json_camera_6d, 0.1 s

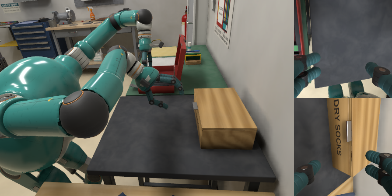R 89 0 686, 78 58 23, 61 -65 -45, 65, tips 0 -41 146, 12 41 147, -12 41 146. L -1 -122 896, 5 98 21, -14 22 -97, 65, tips 0 42 145, 12 -41 147, -12 -41 146. Base. Camera 1343, -9 -86 -50
{"right": {"position": [0.089, 0.000, 0.686], "rotation": [0.109, -0.496, 0.861, 0.610, -0.650, -0.452], "gripper": 0.065, "thumb": [0.000, -0.041, 0.146], "index": [0.012, 0.041, 0.147], "middle": [-0.012, 0.041, 0.146]}, "left": {"position": [-0.001, -0.122, 0.896], "rotation": [0.988, -0.021, -0.151, -0.143, 0.217, -0.966], "gripper": 0.065, "thumb": [0.000, 0.042, 0.145], "index": [0.012, -0.041, 0.147], "middle": [-0.012, -0.041, 0.146]}, "base": [0.000, 0.000, 0.000]}

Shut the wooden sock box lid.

{"right": {"position": [0.076, -0.010, 0.671], "rotation": [0.110, -0.502, 0.858, 0.673, -0.597, -0.436], "gripper": 0.066, "thumb": [0.000, -0.042, 0.146], "index": [0.012, 0.041, 0.146], "middle": [-0.012, 0.041, 0.146]}, "left": {"position": [-0.001, -0.122, 0.896], "rotation": [0.988, -0.021, -0.150, -0.142, 0.218, -0.966], "gripper": 0.066, "thumb": [0.000, 0.042, 0.145], "index": [0.012, -0.041, 0.147], "middle": [-0.012, -0.041, 0.146]}, "base": [0.000, 0.000, 0.000]}
